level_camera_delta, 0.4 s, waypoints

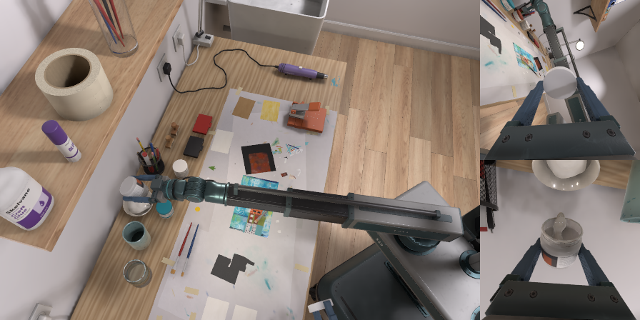R -359 1098 492, -96 26 14, -14 -1 -99, 66. L 230 1036 111, -26 0 97, 25 -97 7, 65. Camera 1252, 1 88 48, 100 -1 0

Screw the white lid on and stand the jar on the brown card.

R494491501501500505490 L500500500500500500490
